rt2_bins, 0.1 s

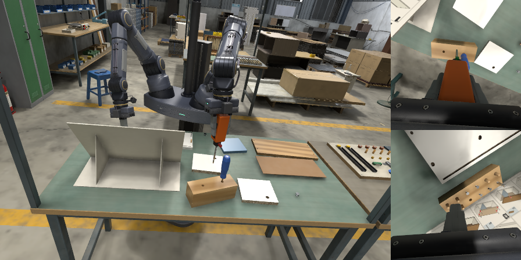R 483 -102 96, 20 28 -94, -1 96 28, 0. L 556 377 288, 15 14 -98, -70 71 0, 42. Base. Camera 1254 522 682, -82 -28 -49, -38 92 11

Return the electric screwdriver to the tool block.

0 128 128 128 128 128 128 255 138 126 127 128 128 128 181 128 128 128
